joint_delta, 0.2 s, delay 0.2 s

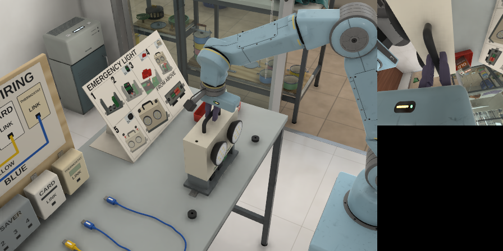R joints -9 19 5 96 -22 69 86, 545 107 224, 10 1 -99, 99 0 10, 11. Torso joints 457. Camera 115 893 928, 42 -65 -64, -86 -51 -4

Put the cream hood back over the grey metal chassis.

R497522497539518433525489
